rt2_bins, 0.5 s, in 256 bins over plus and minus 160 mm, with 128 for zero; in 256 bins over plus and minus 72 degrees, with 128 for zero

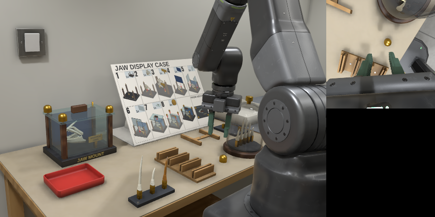R 407 -215 101, 4 -2 -100, -89 -46 -3, 37. Base. Camera -178 545 436, 72 -64 -27, -66 -75 4

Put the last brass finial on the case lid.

0 118 115 96 130 131 130 170 128 128 128
